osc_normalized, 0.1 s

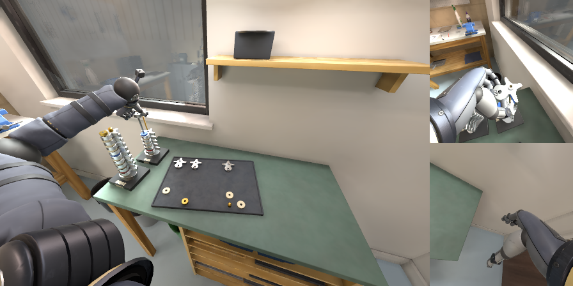R 515 -359 279, 0 0 -100, 100 0 0, 96, tips 15 -12 123, 21 106 124, 4 106 125, -13 107 122, -28 104 102. L 478 664 264, 50 14 -85, 26 -97 0, 22, tips 17 -21 107, 17 -72 107, 6 -45 63, -10 -43 56, -22 -41 51. Base. Head 30 36. Camera 126 44 558, 69 41 -59, 51 -86 0

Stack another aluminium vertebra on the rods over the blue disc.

[0.000, 0.000, 0.000, 0.000, 0.000, 0.000, -1.00, 0.000, 0.000, 0.000, 0.000, 0.000, 0.000, 0.000, 0.000, 0.000, 0.000, 0.000, 0.000, 0.000, 0.000, 0.000, -0.004, -0.002, -0.055, 0.000, 0.000, 0.000, 0.85, 0.000, 0.000, 0.000, 0.000, 0.000, 0.000, 0.000, 0.000, 0.000, 0.000, 0.000, 0.000, 0.000, 0.000, 0.000, 0.000, 0.000, 0.000, 0.000, 0.000]
